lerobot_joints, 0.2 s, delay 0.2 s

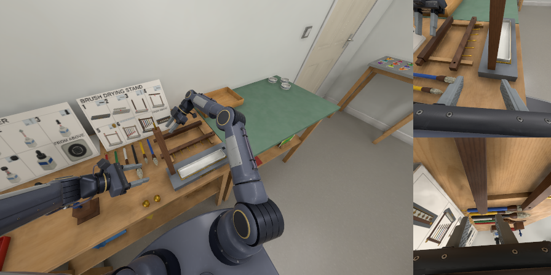R joints 8 69 21 37 9 81 83, 658 -69 931, -9 75 -66, -99 -12 0, 45. L joints -7 15 -19 126 60 48 41, 395 102 978, 24 -78 -57, -97 -23 -10, 64. Torso joints 491. Base. Camera 45 -32 1502, 60 -27 -75, -41 -91 0
{"right_j1.pos": 8.0, "right_j2.pos": 69.1, "right_j3.pos": 20.8, "right_j4.pos": 36.8, "right_j5.pos": 9.5, "right_j6.pos": 80.7, "right_j7.pos": 82.8, "right_grip.pos": 41, "left_j1.pos": -7.0, "left_j2.pos": 15.3, "left_j3.pos": -19.0, "left_j4.pos": 126.0, "left_j5.pos": 59.7, "left_j6.pos": 48.3, "left_j7.pos": 41.3, "left_grip.pos": 58, "t1.pos": 490.9, "forward.pos": 0.0, "left.pos": 0.0, "turn_left.pos": 0.0}

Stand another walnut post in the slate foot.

{"right_j1.pos": 8.2, "right_j2.pos": 71.2, "right_j3.pos": 20.6, "right_j4.pos": 38.9, "right_j5.pos": 9.5, "right_j6.pos": 76.8, "right_j7.pos": 81.1, "right_grip.pos": 41, "left_j1.pos": -7.0, "left_j2.pos": 15.3, "left_j3.pos": -19.0, "left_j4.pos": 126.0, "left_j5.pos": 59.7, "left_j6.pos": 48.3, "left_j7.pos": 41.3, "left_grip.pos": 58, "t1.pos": 490.9, "forward.pos": 0.0, "left.pos": 0.0, "turn_left.pos": 0.0}
